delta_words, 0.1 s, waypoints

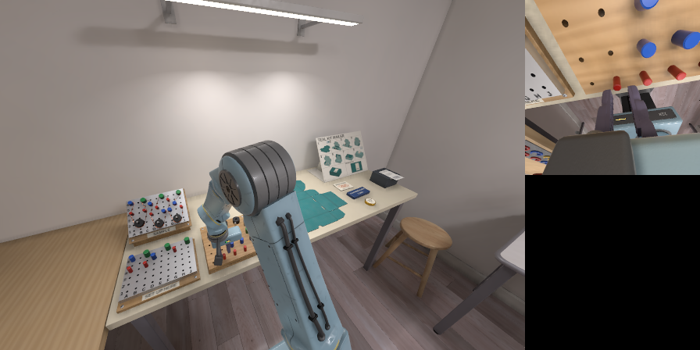R -151 567 416, 0 100 1, 91 0 42, 20. Camera 610, 0 50 87, 100 0 0

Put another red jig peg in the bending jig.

R down 17 tipaway 0
